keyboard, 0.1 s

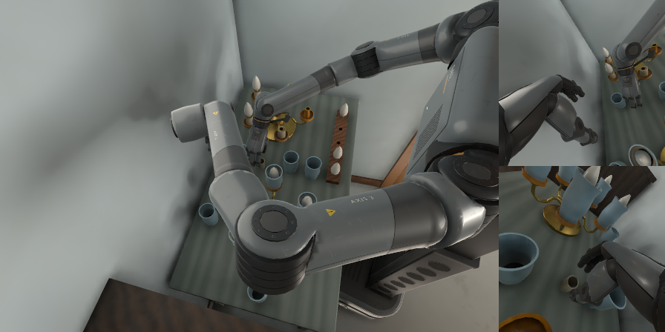R -36 943 606, 1 100 1, -43 1 -90, 47, tips 17 15 123, 26 79 125, 6 78 125, -13 40 67. L -169 654 496, 0 100 0, 19 0 -98, 76, tips 16 0 124, 28 -93 125, 6 -93 125, -13 -40 67. Base. Camera 1018, -7 86 51, 100 8 0

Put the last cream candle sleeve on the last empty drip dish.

R> f1 x1 L> x1
